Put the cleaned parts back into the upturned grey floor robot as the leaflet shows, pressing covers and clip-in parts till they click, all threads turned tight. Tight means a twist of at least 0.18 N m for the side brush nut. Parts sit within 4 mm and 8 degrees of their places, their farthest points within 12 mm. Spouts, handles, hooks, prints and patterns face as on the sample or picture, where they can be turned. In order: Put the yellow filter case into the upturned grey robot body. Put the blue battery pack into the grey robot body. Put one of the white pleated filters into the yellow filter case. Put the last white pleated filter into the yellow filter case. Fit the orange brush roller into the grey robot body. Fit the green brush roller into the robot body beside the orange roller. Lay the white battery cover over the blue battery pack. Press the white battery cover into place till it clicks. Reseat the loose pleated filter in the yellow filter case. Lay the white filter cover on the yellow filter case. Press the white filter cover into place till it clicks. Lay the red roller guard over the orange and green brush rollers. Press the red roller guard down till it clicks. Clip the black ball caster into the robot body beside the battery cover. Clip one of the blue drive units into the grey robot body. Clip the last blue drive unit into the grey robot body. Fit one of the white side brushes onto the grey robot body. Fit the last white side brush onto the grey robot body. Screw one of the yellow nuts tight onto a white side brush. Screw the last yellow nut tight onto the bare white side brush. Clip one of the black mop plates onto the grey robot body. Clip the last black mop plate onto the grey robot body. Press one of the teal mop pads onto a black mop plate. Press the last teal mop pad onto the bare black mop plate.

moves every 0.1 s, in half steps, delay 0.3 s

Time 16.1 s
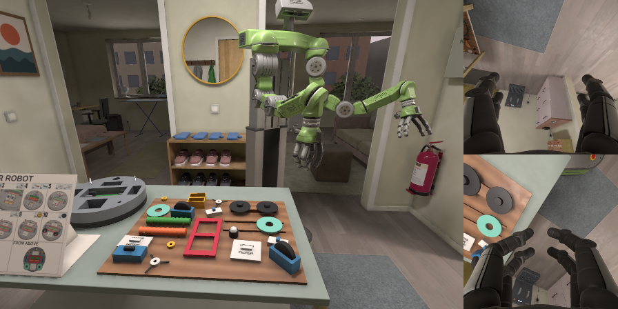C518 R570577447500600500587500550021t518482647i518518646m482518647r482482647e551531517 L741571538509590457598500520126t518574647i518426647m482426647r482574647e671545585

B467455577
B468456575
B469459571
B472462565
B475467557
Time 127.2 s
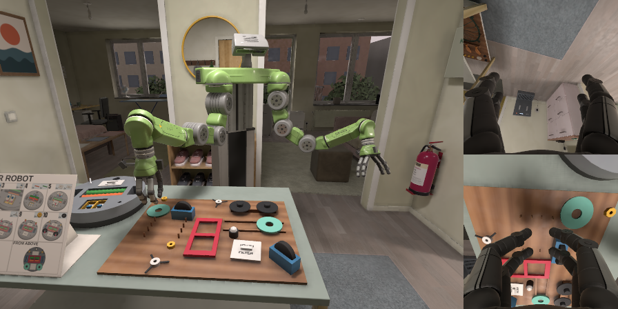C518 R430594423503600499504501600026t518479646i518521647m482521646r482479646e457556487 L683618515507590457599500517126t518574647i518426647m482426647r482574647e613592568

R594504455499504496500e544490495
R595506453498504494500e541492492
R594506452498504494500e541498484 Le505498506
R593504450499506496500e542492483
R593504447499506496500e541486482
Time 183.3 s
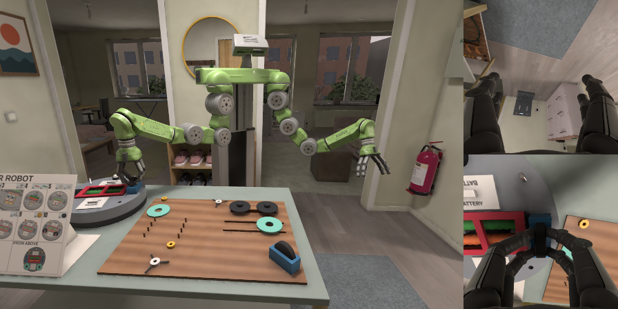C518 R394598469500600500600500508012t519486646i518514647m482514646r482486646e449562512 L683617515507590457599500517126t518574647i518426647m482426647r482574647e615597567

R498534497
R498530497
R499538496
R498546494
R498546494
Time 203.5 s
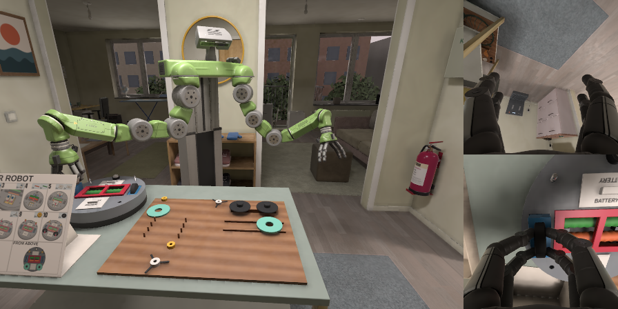C518 R333597464501600502600499507012t519485646i518513646m482514646r482486646e393554504 L644608550515590459594500534126t518574647i518426647m482426647r482574647e568587589

R498540497
R496540495
R498534497
R499530496
R500534497
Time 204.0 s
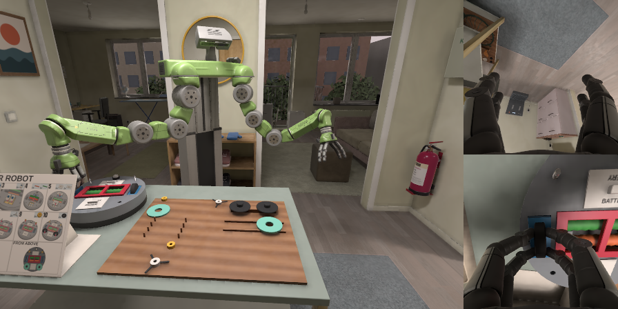C518 R333603464501600502600499507012t519485646i518513646m482514646r482486646e393557504 L644608550515590459594500534126t518574647i518426647m482426647r482574647e568587589

R498542497
R498544497i500478489m500478490
R498540497
R498528497
R498516497
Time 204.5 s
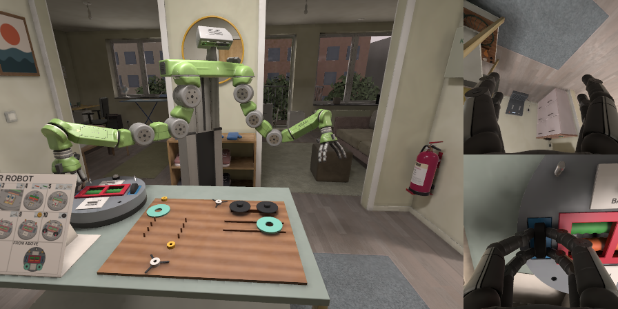C518 R333606464500600500600500507012t519486646i518513646m482513646r482486645e393559504 L644608550515590459594500534126t518574647i518426647m482426647r482574647e567587589

R498502497
R498492497
R498492497
R498492497
hold
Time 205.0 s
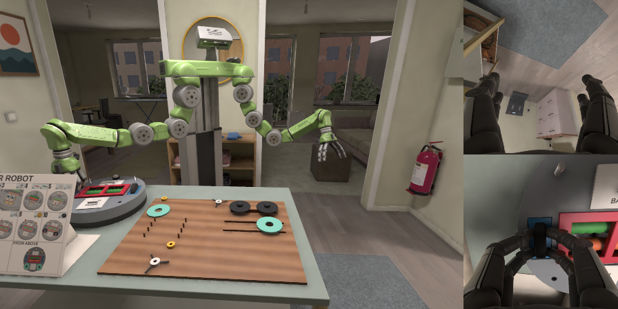C518 R333606464501600501600499507012t519486645i518513646m482514646r482486645e393559504 L644608550515590459594500534126t518574647i518426647m482426647r482574647e567587589

R498492497
R498494497t500511496i500483493m500483493r500516494
Rt500504499i500494498m500494498r500506498
Rt500499500i500501500m500501500r500499500
hold
Rt500498499i500501499m500501499r500498499
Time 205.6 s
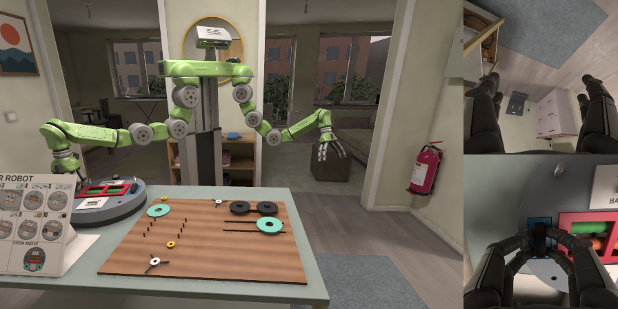C518 R333605464501600501600499507012t519485646i518513646m482514646r482485646e394559504 L644608550515590459594500534126t518574647i518426647m482426647r482574647e568587589

Rt500498499i500501499m500501499
Rt500495500i500506500m500506500r500495500
Ri500506500m500506500
Rr500496501
Rt500498501i500503500m500503500r500497501
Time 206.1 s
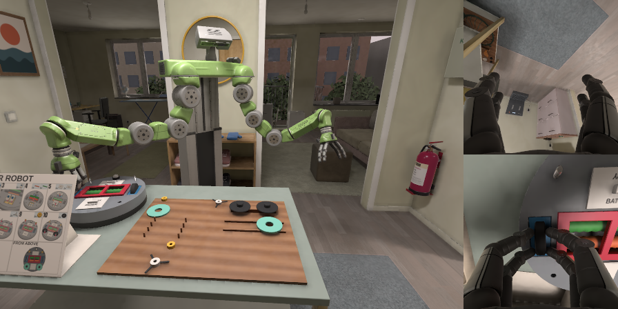C518 R333604464500600501600500507017t519482646i518516646m482516646r482483646e393558504 L644608550515590459594500534126t518574647i518426647m482426647r482574647e568587589

R502500496
R516476491
R534454482
R561456471497494500500
R585474466493488498500e559486518 Le503500508
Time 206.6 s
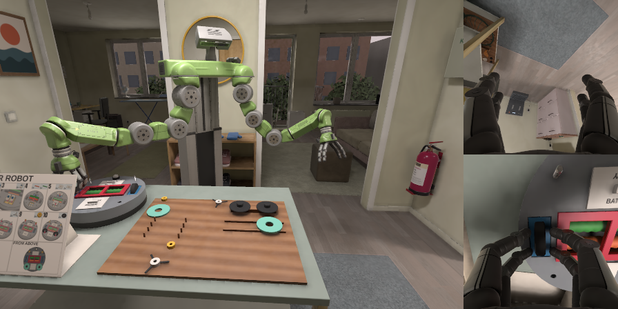C518 R333604464501600501600499507029t519478647i518522646m482522646r482478647e394558504 L644608550515590459594500534126t518574647i518426647m482426647r482574647e568587589

R597490462493488498500e566494521
R600500460495488496500e564502519
R599506455495488496500e560508517
R600508453495488496500e558510517
R598506451495488496500e552508513
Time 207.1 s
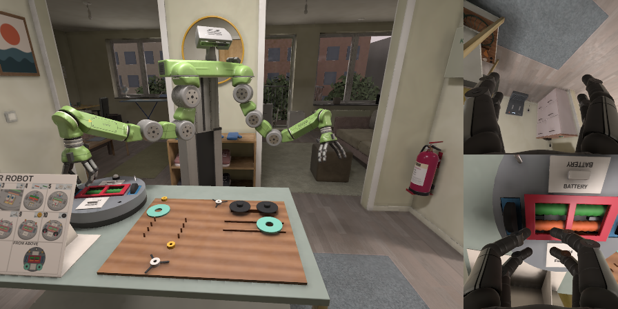C518 R351594458500600497599500513029t519477647i518523646m482523646r482477647e405556505 L644608550515590459594500534126t518574647i518426647m482426647r482574647e568587589

R598504447495488496500e550506513 L500502497
R595506443493488498500
R591506441493488498500
R587506437495488496500
R587506432495488496500
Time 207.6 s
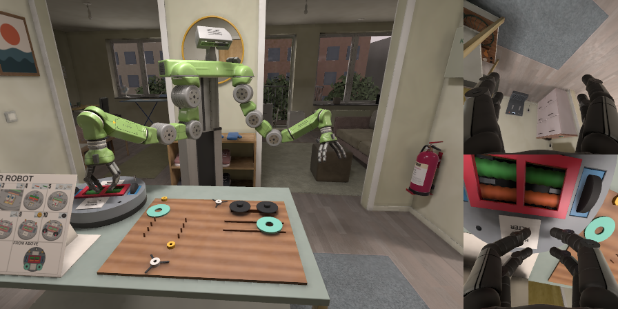C518 R379594446503600492597499524029t519477647i518523646m482523646r482477647e419560506 L644608550515590459594500534126t518574647i518426647m482426647r482574647e568587589

R583506427492490496500
R581506424492490496500
R574506419495488496500
R571506414495488496500
R564506409492488496500
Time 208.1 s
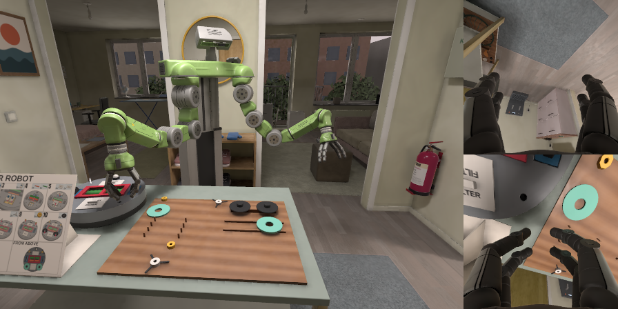C518 R403594429505599487594500535029t519477647i518523646m482523646r482477647e427563500 L644608550515590459594500534126t518574647i518426647m482426647r482574647e568587589

R559506405492488496500
R554506402492490496500
R553506400492490496500
R553506400490488497500
R552512403490488497500
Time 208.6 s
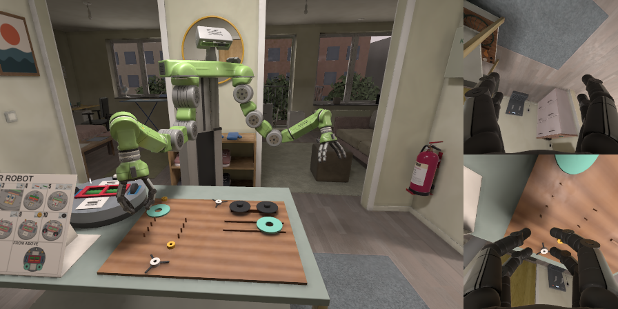C518 R423594407510598483589499545029t519477647i518523646m482523646r482477647e431562485 L644608550515590459594500534126t518574647i518426647m482426647r482574647e568587589

R547532412493490498500
R536554425493492498500
R522570446
R509572468
R500548483
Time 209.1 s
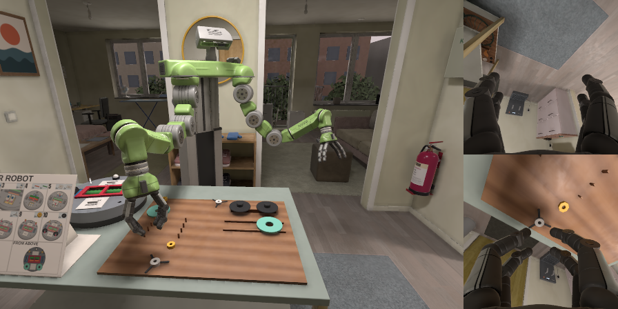C518 R438596383515597479584499554029t519477647i518523646m482523646r482477647e436554468 L644608550515590459594500534126t518574647i518426647m482426647r482574647e568587589

hold
hold
hold
R498530491t500497500i500503500m500503500r500497500
R498552491t500495500i500505500m500504500r500495500
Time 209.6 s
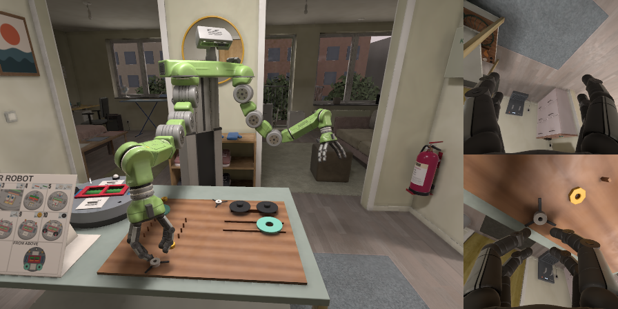C518 R441608377516596477583499556029t519477647i518523646m482523646r482477647e437554465 L644608550515590459594500534126t518574647i518426647m482426647r482574647e568587589

R498558491t500496500m500504500r500496500
R500546490
R498530491
hold
hold
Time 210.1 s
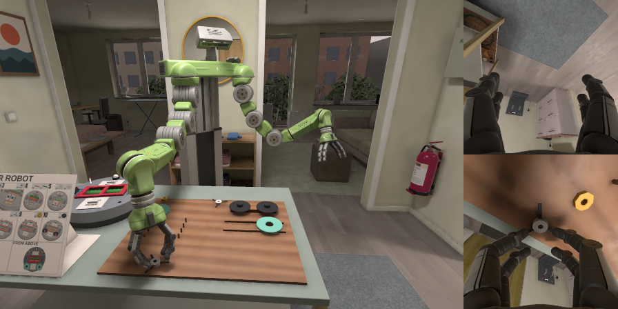C518 R441616377516596477583500556037t519473647i518526646m482526646r482474647e437556465 L644608550515590459594500534126t518574647i518426647m482426647r482574647e568587589

hold
Rt500503500i500498500m500498500r500503500
Rt500509500i500492500m500492500r500509500
Rt500503500i500498500m500498500r500502500
Rt500505499i500493499m500493499r500507498
Rt500509497i500488497m500488497r500512496
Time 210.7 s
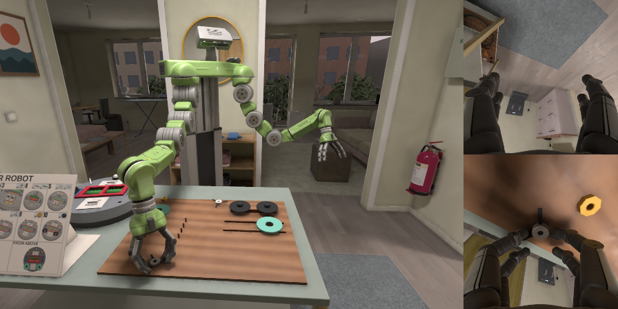C518 R441619377516596477583500556038t519473647i518527646m482527646r482473647e437557465 L644608550515590459594500534126t518574647i518426647m482426647r482574647e568587589

Rt500511497i500486496m500485496r500515496
hold
Rt500509497i500488496m500493498r500507498
R500500490i500487496
R498474491t500509497
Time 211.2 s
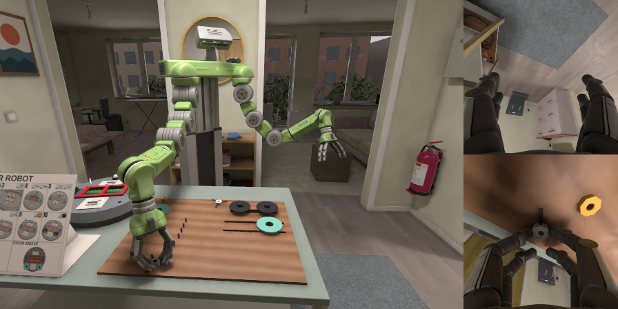C518 R441619377516596477583500556021t519482646i518519646m482513644r482488644e437557465 L644608550515590459594500534126t518574647i518426647m482426647r482574647e568587589

R498444494
R491422504501500502500
R484416515501502502500
R475432526502506499500
R468452534502514499500
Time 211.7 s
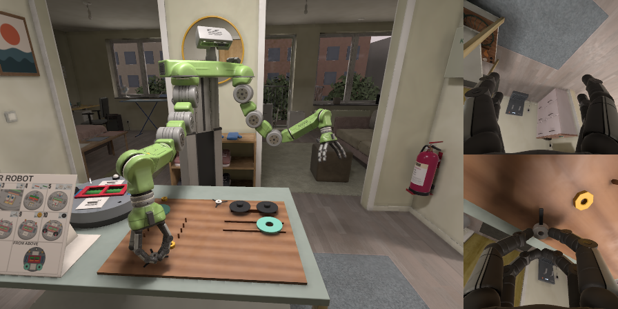C518 R441612377516596477583500556021t519482646i518519646m482508643r482493642e437556465 L644608550515590459594500534126t518574647i518426647m482426647r482574647e568587589

R468474534503524500500
R473488530503532500500
R470496533503536500500
R464500539502538499500
R459504548502538499500
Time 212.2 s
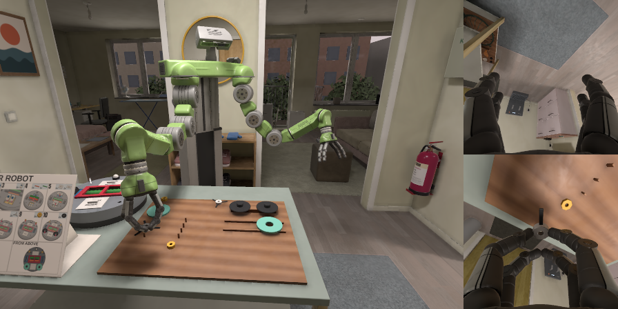C518 R434594385513596475589500546021t519482646i518519646m482508643r482493642e435558471 L644608550515590459594500534126t518574647i518426647m482426647r482574647e568587589

R454506555503536500500e496524558 Le504498509
R452506556503536500500
R452506556503538500500
R451508554503538500500
R449508556503538500500
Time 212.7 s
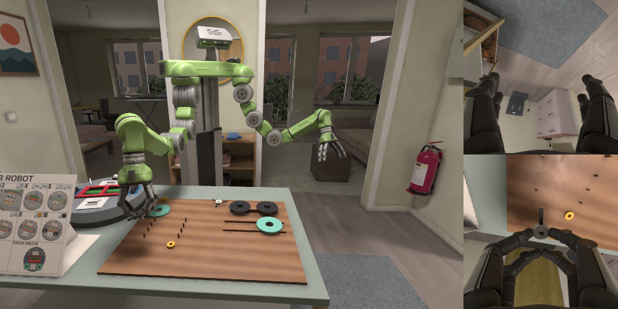C518 R424593398504596472599500514021t519482646i518519646m482508643r482493642e433566482 L644608550515590459594500534126t518574647i518426647m482426647r482574647e568587589

R449508556501538502500
R449508556501538502500
R448508554502536499500
R448506554502536499500
R448508554503538500500
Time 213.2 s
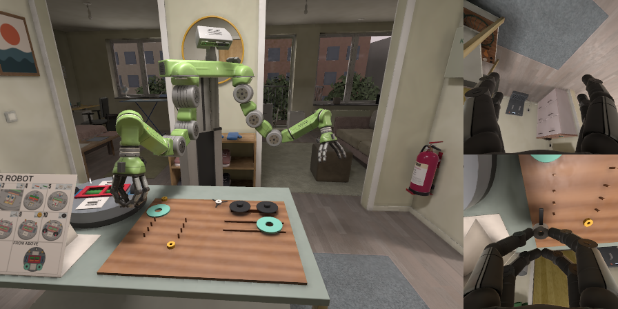C518 R411593415494596472598500479021t519482646i518519646m482508643r482493642e431572494 L644608550515590459594500534126t518574647i518426647m482426647r482574647e568587589

R448508554503538500500
R447506552503538500500
R448506551503538500500
R448508551503538500500e500488543 Le503500508
R446506551500536500500e500488543
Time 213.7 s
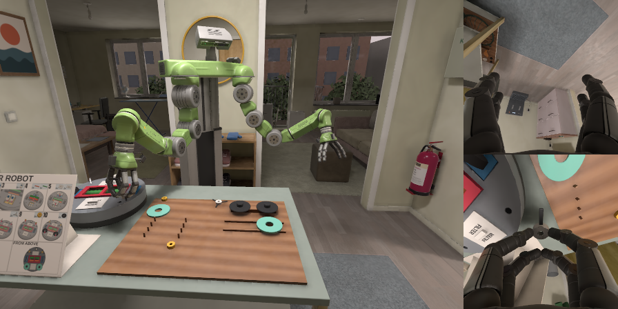C518 R397593431486596476584499446021t519482646i518519646m482508643r482493642e429575504 L644608550515590459594500534126t518574647i518426647m482426647r482574647e568587589

R446506551500536500500e496492535
R446506551503538500500e496494531
R444506549503538500500e498486531 Le502500509
R443506548501536502500e497486530
R443506548501536502500e494492525
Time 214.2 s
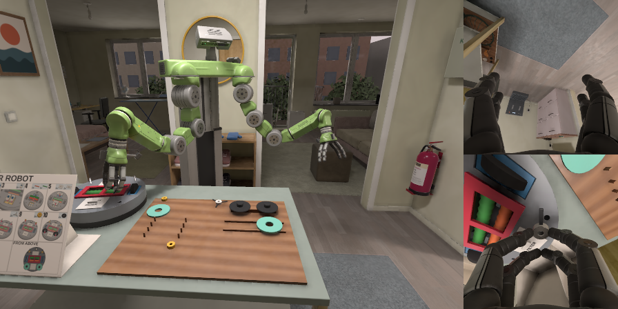C518 R383593446479596482561499421021t519482646i518519646m482508643r482493642e428575511 L644608550515590459594500534126t518574647i518426647m482426647r482574647e568587589

R442506549500538500500e490494520
R442506549500538500500e488492517
R440506547503538500500e486490515
R442506546503536500500e488482517 Le502500509
R441504545501536502500e485482516
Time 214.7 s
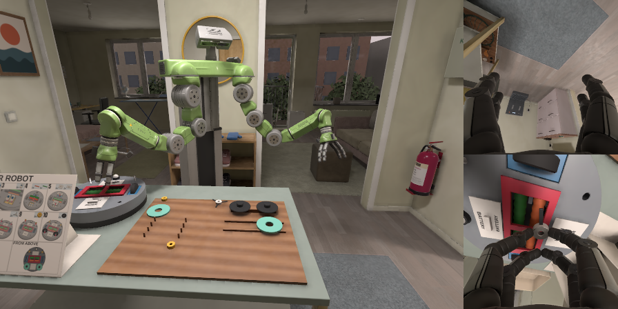C518 R367593461474596491530499405021t519482646i518519646m482508643r482493642e424574515 L644608550515590459594500534126t518574647i518426647m482426647r482574647e568587589

R442504546501538502500e481488514
R440504547500538500500e476490511
R439504546500536500500e473490510
R441504545501536502500e473490510
R454504535501536502500e479488508
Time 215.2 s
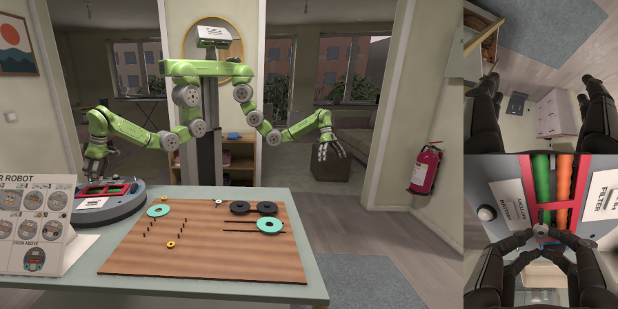C518 R351593475473596501495500400021t519482646i518519646m482508643r482493642e418571516 L644608550515590459594500534126t518574647i518426647m482426647r482574647e568587589

R466506525501534502500e483488508
R466512525501524502500
R464516525500512500500
R475514516
hold
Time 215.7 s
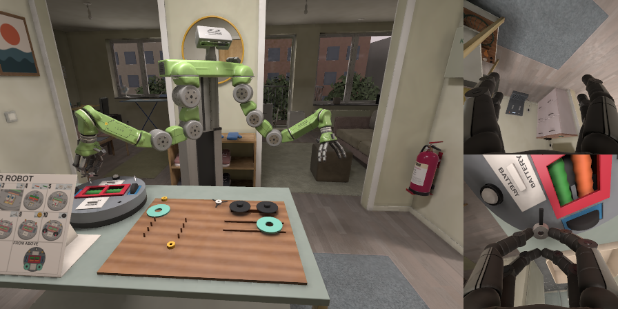C518 R338593487475596510462500408021t519482646i518519646m482508643r482493642e410569516 L644608550515590459594500534126t518574647i518426647m482426647r482574647e568587589

hold
R499504496
hold
R499506496501498502500
R499508496501496502500
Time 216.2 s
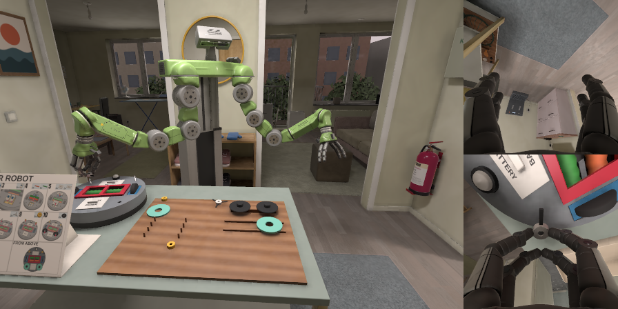C518 R333595491475596511457500410021t519482646i518519646m482508643r482493642e407570517 L644608550515590459594500534126t518574647i518426647m482426647r482574647e568587589

R499508496503496500500
R499508496502496499500
R499512496502496499500
R499518496
R499522496
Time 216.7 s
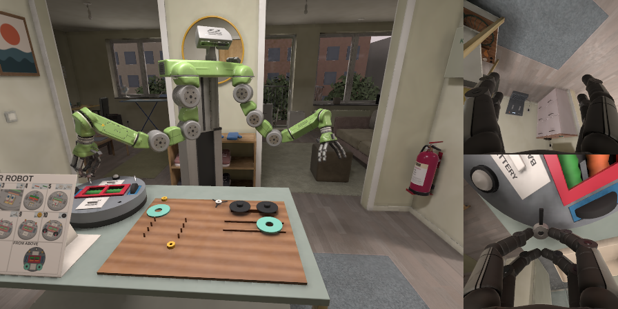C518 R333595491474596512459500409021t519482646i518519646m482508643r482493642e408571517 L644608550515590459594500534126t518574647i518426647m482426647r482574647e568587589

R499522496
R498516497
R498508497
hold
hold
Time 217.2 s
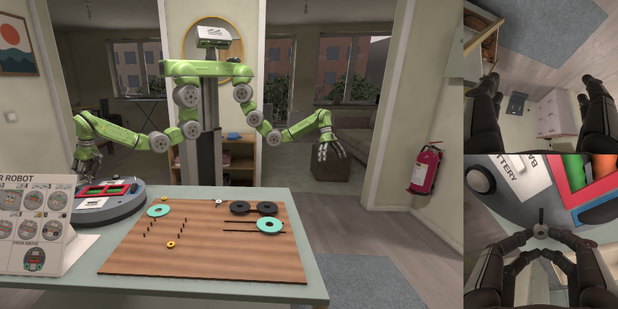C518 R334599491475596512460501408021t519482646i518519646m482508643r482493642e408573517 L644608550515590459594500534126t518574647i518426647m482426647r482574647e568587589

R499514496
R499524496
R498526497
R499522496
R500514497
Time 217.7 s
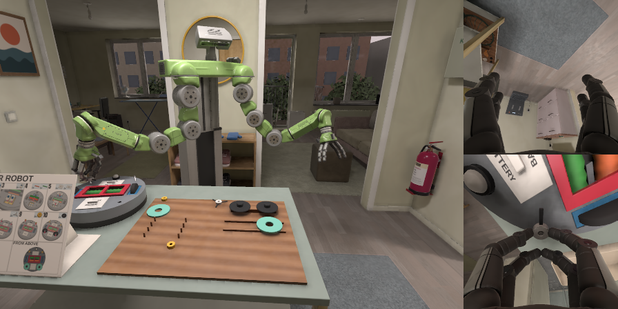C518 R334600491475596512460501408021t519482646i518519646m482508643r482493642e409573517 L644608550515590459594500534126t518574647i518426647m482426647r482574647e568587589

hold
hold
hold
Rt500505499i500493498r500501500
Rt500499500i500499500m500499500r500501500
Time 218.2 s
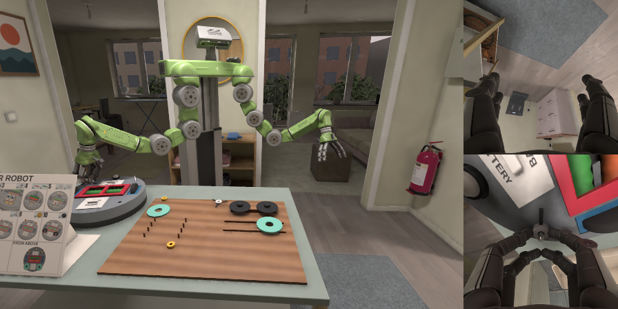C518 R334604491475596512460501408021t519482646i518519646m482508643r482493642e409576518 L644608550515590459594500534126t518574647i518426647m482426647r482574647e568587589

Ri500501500m500501500r500499500
R498506497t500499500i500502500m500502500r500498500
Rt500498500i500502500m500503500r500497500
Rt500497500i500503500m500504500r500496500
Rt500491500i500509500m500513502r500487502
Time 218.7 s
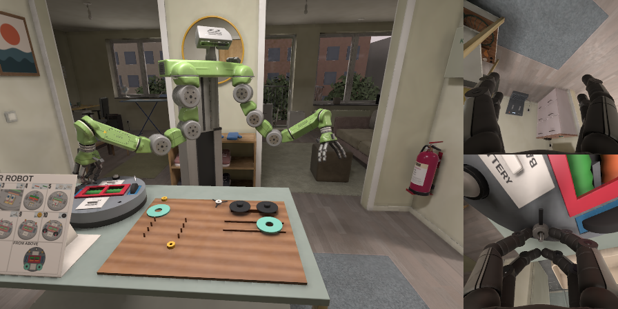C518 R334604491475596512460501408024t519480646i518520646m482508643r482493643e409576518 L644608550515590459594500534126t518574647i518426647m482426647r482574647e568587589

Rt500491500i500510500m500514503r500485503
Rt500492500i500511501m500513503r500487503
Rt500499500i500508501r500492502
R499494496t500502500i500506501m500504501
R499476496r500497501
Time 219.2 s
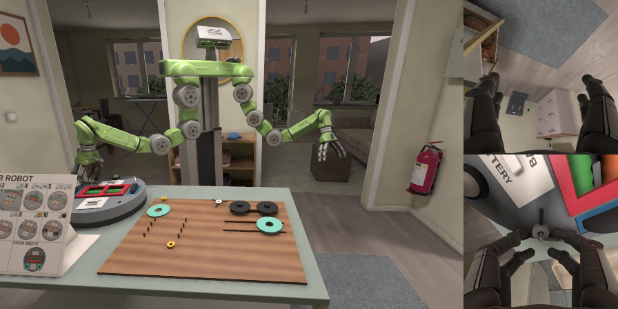C518 R334604491475596512460501408040t519472646i518528646m482521645r482479645e409576518 L644608550515590459594500534126t518574647i518426647m482426647r482574647e568587589

R498462497i500498500
R498458497i500494500m500501500
R498470497
R498488497
Ri500498500
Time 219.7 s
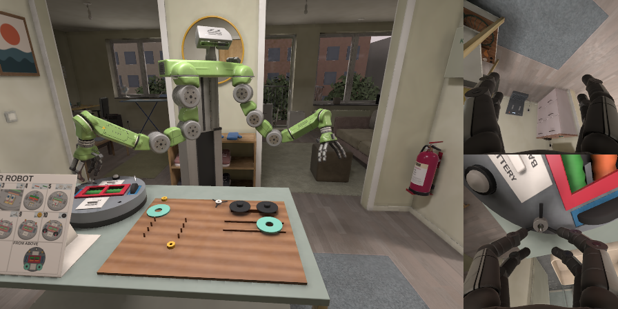C518 R334597491475596512460501408045t519472646i518533647m482526646r482473647e408573517 L644608550515590459594500534126t518574647i518426647m482426647r482574647e568587589

hold
hold
B500503497
B500512488
B502525476
B504538464
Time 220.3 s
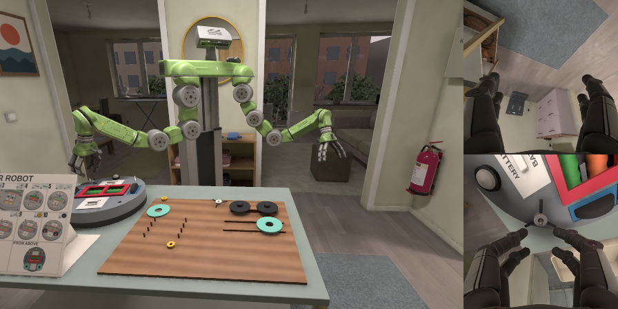C518 R334594491475596512460501408039t519472646i518528647m482527646r482473647e407570516 L644608550515590459594500534126t518574647i518426647m482426647r482574647e568587589

B505548455
B506554448
B507557445
B507557445
B506554448
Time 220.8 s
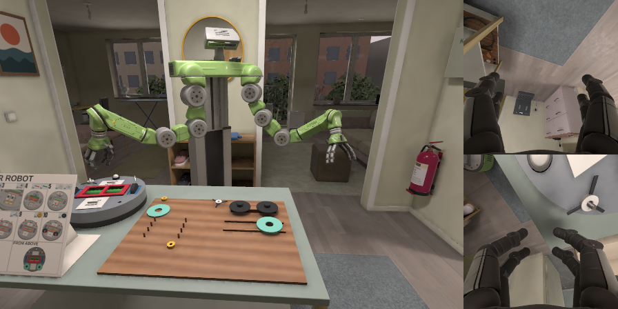C518 R339594518476596515449501414039t519472646i518528647m482527646r482473647e414570532 L654608539510590457597500523126t518574647i518426647m482426647r482574647e581587587

B505548454
B504538463
B502526474
B501513487
hold
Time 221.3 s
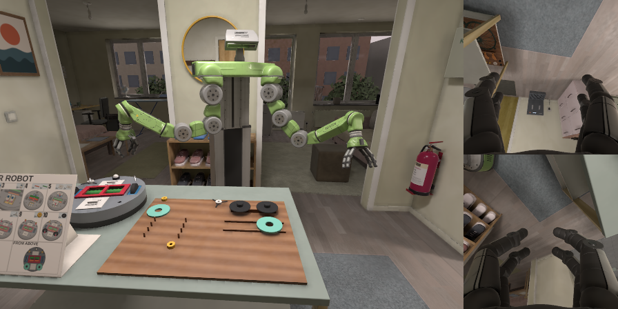C518 R354594558479596519434501425039t519472646i518528647m482527646r482473647e430570558 L667608518501590456600500503126t518574647i518426647m482426647r482574647e605587580

hold
hold
hold
hold
hold
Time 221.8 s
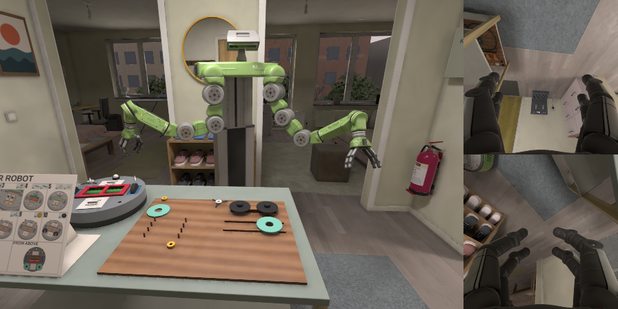C518 R355595566481596520431501428039t519472646i518528647m482527646r482473647e435570564 L667607514500590456600500500126t518574647i518426647m482426647r482574647e610587577

hold
hold
hold
R501504492
R519502468499494498500
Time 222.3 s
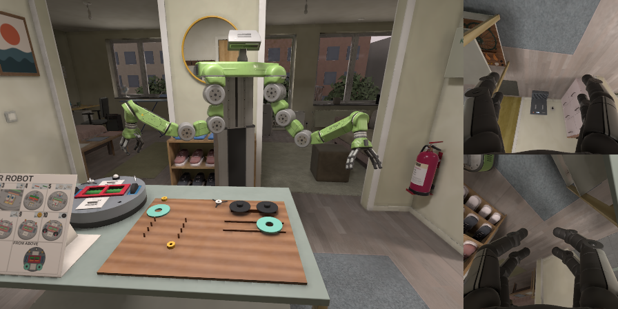C518 R356594565480596520431501427039t519472646i518528647m482527646r482473647e436570564 L668608514500590456600500500126t518574647i518426647m482426647r482574647e611587577

R535502441498488497500e532488496 Le500504510
R547504422499484496500e542480493 Le502504509
R552504413499482496500e543482490
R556504408496482495500e540486493 Le498502511
R557504410495482494500
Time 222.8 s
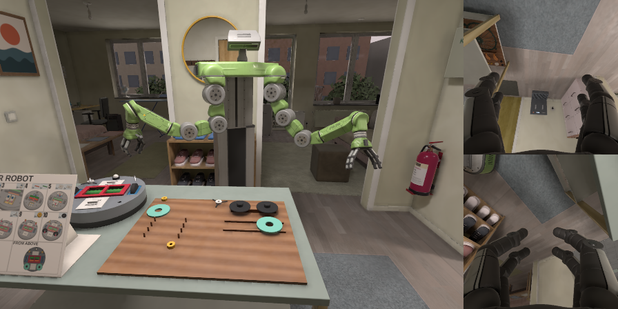C518 R362594557480596518436501423039t519472646i518528647m482527646r482473647e439569562 L668608514500590456600500500126t518574647i518426647m482426647r482574647e611587577

R557506412497482492500
R559504413498482494500
R561504411496482495500
R561504414496482495500
R562506416495482494500
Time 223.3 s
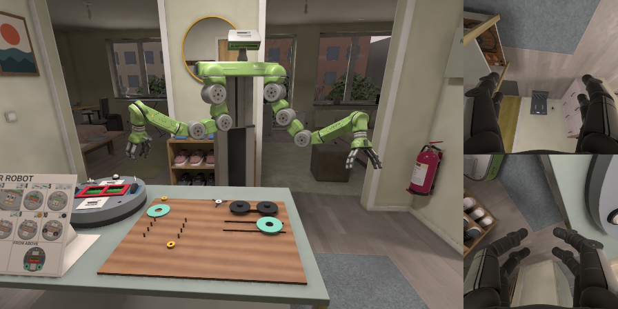C518 R378594533482598513450502414039t519472646i518528647m482527646r482473647e449566558 L668608514500590456600500500126t518574647i518426647m482426647r482574647e611587577

R566506418497482492500
R567504419498480494500
R568504421496480495500
R571506421495482494500
R572506423497482492500
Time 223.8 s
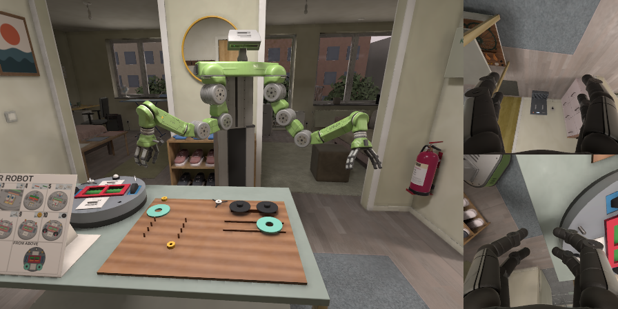C518 R397594511484598507466501406039t519472646i518528647m482527646r482473647e455565553 L668608514500590456600500500126t518574647i518426647m482426647r482574647e611587577

R575506426500482493500
R577506429500480493500
R581506434498480494500
R583506437498482494500
R587504442500482493500
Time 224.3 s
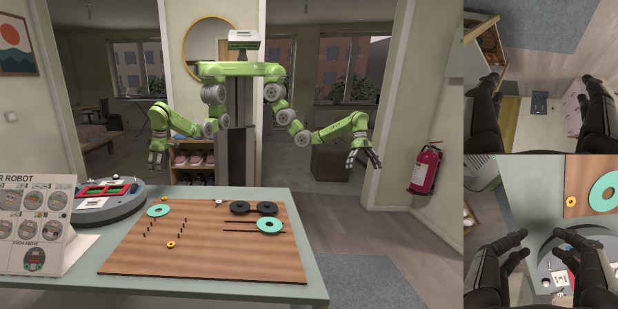C518 R417594491488599504483501401039t519472646i518528647m482527646r482473647e460564547 L668608514500590456600500500126t518574647i518426647m482426647r482574647e611587577

R590504447500482493500
R593506450498482494500
R592506453498482494500
R594506452500482493500
R592508453500482493500
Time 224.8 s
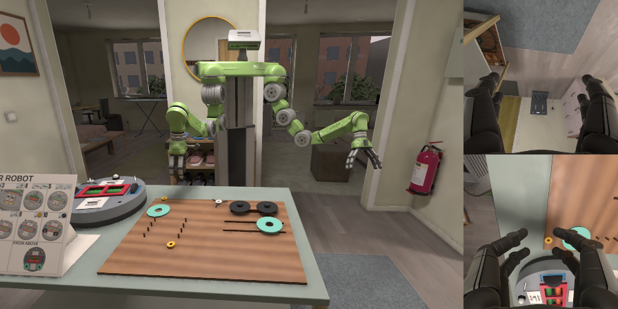C518 R442594476493600501500501400039t519472646i518528647m482527646r482473647e466561541 L668608514500590456600500500126t518574647i518426647m482426647r482574647e611587577

R589512455500478493500
R583520457500476493500e524498492
R570540463498484494500e522504503
R554560472e518518511
R531570482e512532516 Le502502509
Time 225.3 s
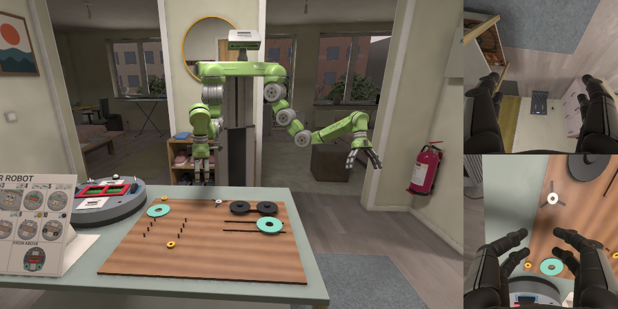C518 R468595465498600501519501402039t519472646i518528647m482527646r482473647e473561534 L668608514500590456600500500126t518574647i518426647m482426647r482574647e611587577

R514568489
R502544493
hold
hold
hold
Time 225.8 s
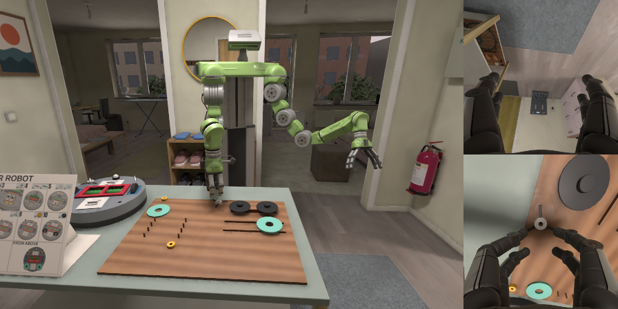C518 R479609460499600500524500403039t519472646i518528647m482527646r482473647e477567531 L668608514500590456600500500126t518574647i518426647m482426647r482574647e611587577

R499506496
hold
R500506493
R501508492
hold
hold
